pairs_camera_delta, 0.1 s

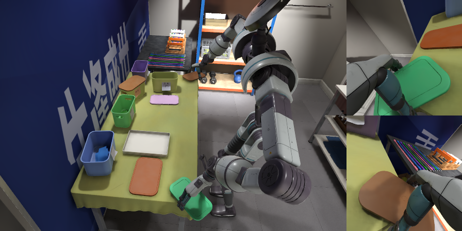R 213 -396 2282, -10 81 58, -64 -50 58, 119, tips 22 -16 150, 30 136 150, 6 135 152. L 96 444 1231, -9 74 67, 77 -38 52, 119, tips 22 17 149, 30 -136 150, 6 -134 153. Base. Camera 1125, 2 -78 -63

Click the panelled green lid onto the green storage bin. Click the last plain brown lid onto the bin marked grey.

R: position x=+0 y=-4 z=-3 grip=-2 thumb thumb_x=-1 thumb_y=+7 thumb_z=+1 index index_x=-1 index_y=-11 index_z=+3 middle middle_x=+0 middle_y=-6 middle_z=+1 | L: position x=+1 y=-5 z=-4 grip=-2 thumb thumb_x=-2 thumb_y=-4 thumb_z=+0 index index_x=+0 index_y=+9 index_z=+3 middle middle_x=+0 middle_y=+7 middle_z=+1 | base forward=+0 left=+0 turn_left=+0.0
